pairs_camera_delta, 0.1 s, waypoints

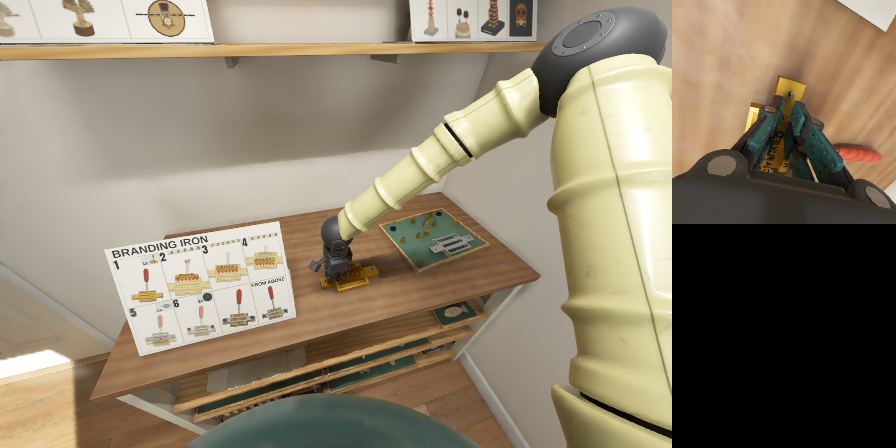R -8 172 750, -5 65 76, -30 -73 61, 12. Base. Camera 663, 0 -77 -64

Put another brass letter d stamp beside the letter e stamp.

position x=+3 y=-1 z=+1 rotation rx=-0.1 ry=+0.3 rz=+0.7 grip=-12 | base forward=+0 left=+0 turn_left=+0.0
